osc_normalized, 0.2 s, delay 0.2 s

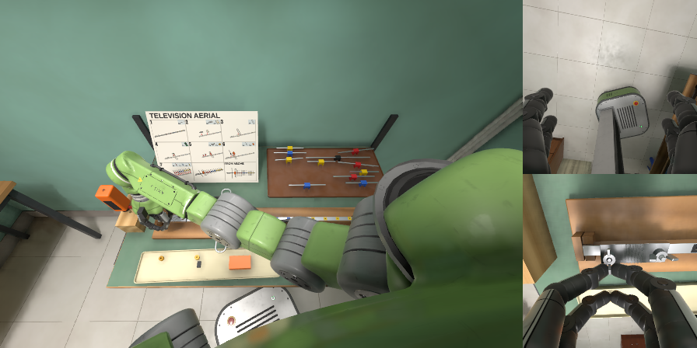R 480 172 82, -18 8 -98, -42 -91 0, 0, tips 18 -8 147, 18 8 147, -18 7 146, -18 -7 146. L 20 541 134, 0 0 -100, 96 -28 0, 126, tips 18 74 147, 18 -74 147, -18 -74 147, -18 74 147. Base. Head -25 55. Camera 98 -28 756, 52 -24 -82, -42 -91 0

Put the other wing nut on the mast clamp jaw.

[0.000, 0.000, 0.000, 0.000, 0.000, 0.000, 0.86, 0.000, -0.008, 0.000, 0.000, 0.007, 0.000, 0.000, 0.008, 0.000, 0.000, -0.008, 0.000, 0.000, 0.000, 0.000, 0.000, 0.000, 0.000, -1.00, 0.000, 0.000, 0.000, 0.000, 0.000, 0.000, 0.000, 0.000, 0.000, 0.000, 0.000, 0.000, 0.000, 0.000, 0.000, 0.000, 0.000]
